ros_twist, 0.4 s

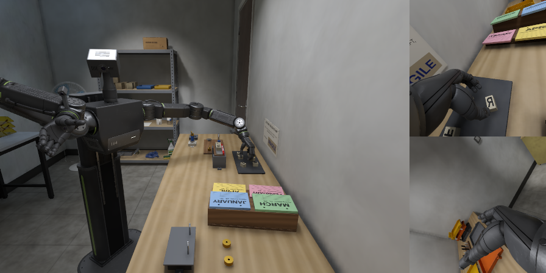R 437 -428 408, 99 -15 2, -13 -92 -38, 81, tips 13 -10 103, 18 89 104, 3 90 105, -11 90 102, -24 88 86. L 589 457 66, -9 -26 -96, -97 23 3, 42, tips 13 -12 104, 20 -67 106, 6 -67 105, -8 -33 55, -18 -33 50. Base. Camera 1015 -708 566, -49 82 -29, 86 52 0

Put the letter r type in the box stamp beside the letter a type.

right_twist: {linear: {x: 0.000, y: 0.000, z: 0.000}, angular: {x: 0.00, y: 0.00, z: 0.00}}
right_gripper: {position: 0.081}
right_thumb: {thumb_x: 0.000, thumb_y: 0.000, thumb_z: 0.000}
right_index: {index_x: 0.000, index_y: 0.000, index_z: 0.000}
right_middle: {middle_x: 0.000, middle_y: 0.000, middle_z: 0.000}
right_ring: {ring_x: 0.000, ring_y: 0.000, ring_z: 0.000}
right_little: {little_x: 0.000, little_y: 0.000, little_z: 0.000}
left_twist: {linear: {x: 0.003, y: 0.004, z: -0.001}, angular: {x: -0.07, y: 0.00, z: -0.42}}
left_gripper: {position: 0.042}
left_thumb: {thumb_x: 0.000, thumb_y: 0.000, thumb_z: 0.000}
left_index: {index_x: 0.000, index_y: 0.000, index_z: 0.000}
left_middle: {middle_x: 0.000, middle_y: 0.000, middle_z: 0.000}
left_ring: {ring_x: 0.000, ring_y: 0.000, ring_z: 0.000}
left_little: {little_x: 0.000, little_y: 0.000, little_z: 0.000}
cmd_vel: {linear: {x: 0.000, y: 0.000}, angular: {z: 0.000}}
